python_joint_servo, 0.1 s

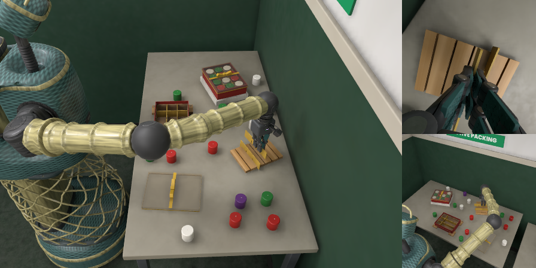R joints 109 21 62 67 -65 -78 -80, 934 -101 80, 1 0 -100, -87 -49 -1, 2. Torso joints 512. Base. Camera 698 -1057 1098, -1 71 -71, 100 2 1
arm.servo_j([1.908, 0.366, 1.086, 1.177, -1.140, -1.370, -1.397])
arm.gripper.move(0.002)
torso.move(0.512)
base.move(0.000, 0.000, 0.000)

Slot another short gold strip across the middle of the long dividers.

arm.servo_j([1.945, 0.392, 1.116, 1.295, -1.159, -1.386, -1.417])
arm.gripper.move(0.000)
